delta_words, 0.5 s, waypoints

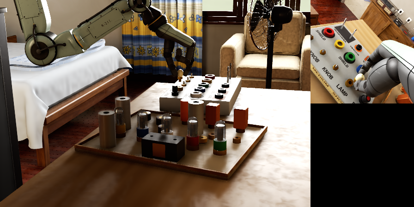R 75 320 1453, 0 100 -1, 100 0 3, 4, tips 19 40 149, 21 74 150, 8 53 77, -13 51 68. Camera 433, -1 28 96, 100 2 0

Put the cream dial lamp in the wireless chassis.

R left 1 down 11 away 5 cw 1 close 4t502512496i502489497m500500500r500500500
